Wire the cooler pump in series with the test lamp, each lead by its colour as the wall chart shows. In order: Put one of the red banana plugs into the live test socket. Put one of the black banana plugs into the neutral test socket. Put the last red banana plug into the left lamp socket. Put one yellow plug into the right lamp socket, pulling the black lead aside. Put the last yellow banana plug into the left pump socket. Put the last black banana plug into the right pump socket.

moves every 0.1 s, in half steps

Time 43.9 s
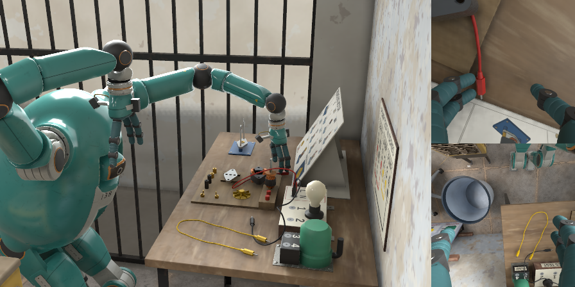C522 R442618543501600500522500597126t500425646i512574647m488574647e386570494 L557688672510599504477498597073t500546646i512455646m488455646e487614705

L500516504
L497510514
L494504524
L493500528
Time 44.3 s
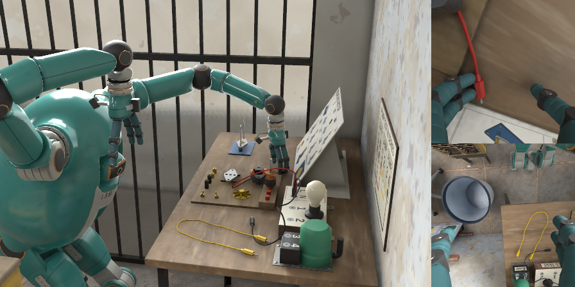C522 R442618543501600500522500597126t500425646i512574647m488574647e386570494 L556690675510599504477498597073t500546646i512455646m488455646e486614707

L493500528
L494498524
L494494520
L497480505
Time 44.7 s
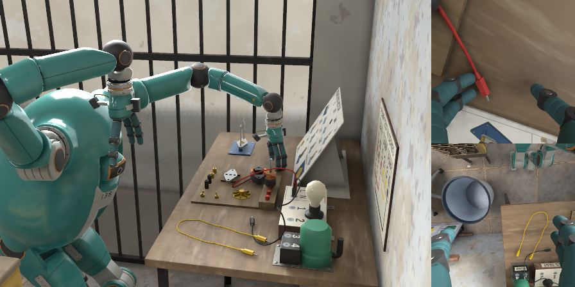C522 R442618543501600500522500597126t500425646i512574647m488574647e386570494 L555690680510599504477498597073t500546646i512455646m488455646e484614710

L502468492
L504468484
L504476484
L504490484
